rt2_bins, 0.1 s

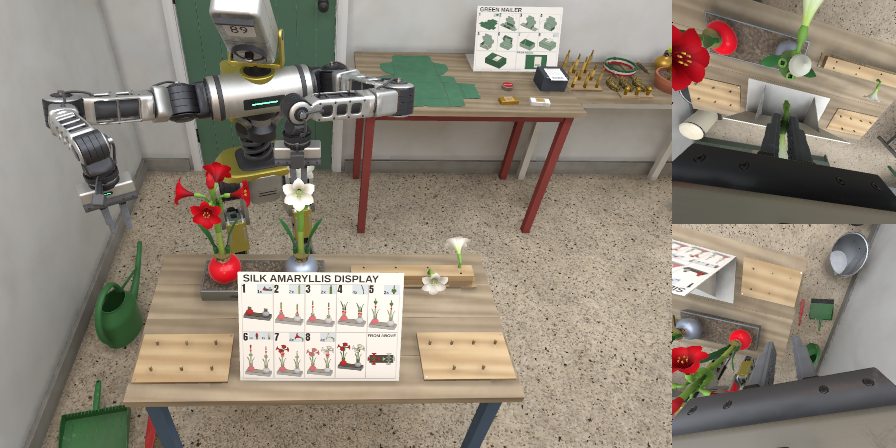R 419 -415 419, 6 3 -100, 15 -99 -2, 24. L 407 14 420, 15 -3 -99, 29 96 2, 11. Base. Camera 1398 -250 1254, -68 25 -68, 32 95 3

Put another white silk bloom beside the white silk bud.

0 127 127 127 129 130 125 200 128 128 128 128 128 128 255 128 128 128
